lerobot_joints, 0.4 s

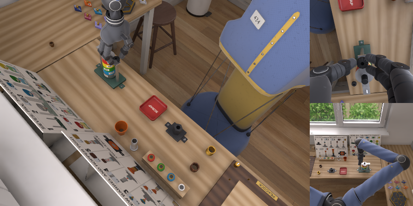R joints 119 43 -114 120 -77 16 157, 661 -229 918, -1 -1 -100, 99 12 -1, 20, tips 0 -23 176, 15 18 178, -15 22 178. Torso joints 561. Base. Camera 894 359 1621, -33 -41 -85, -87 48 11
{"j1.pos": 118.7, "j2.pos": 43.3, "j3.pos": -114.1, "j4.pos": 119.5, "j5.pos": -77.3, "j6.pos": 15.9, "j7.pos": 156.6, "grip.pos": 13, "thumb_x.pos": 0.0, "thumb_y.pos": -22.6, "thumb_z.pos": 176.3, "index_x.pos": 15.2, "index_y.pos": 18.3, "index_z.pos": 177.9, "middle_x.pos": -15.2, "middle_y.pos": 21.6, "middle_z.pos": 177.8, "t1.pos": 560.9, "forward.pos": 0.0, "left.pos": 0.0, "turn_left.pos": 0.0}

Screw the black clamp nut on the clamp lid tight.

{"j1.pos": 120.7, "j2.pos": 43.0, "j3.pos": -116.3, "j4.pos": 119.6, "j5.pos": -75.5, "j6.pos": 16.7, "j7.pos": 113.4, "grip.pos": 16, "thumb_x.pos": 0.0, "thumb_y.pos": -23.8, "thumb_z.pos": 176.2, "index_x.pos": 15.2, "index_y.pos": 22.7, "index_z.pos": 177.7, "middle_x.pos": -15.2, "middle_y.pos": 22.5, "middle_z.pos": 177.6, "t1.pos": 560.7, "forward.pos": 0.0, "left.pos": 0.0, "turn_left.pos": 0.0}
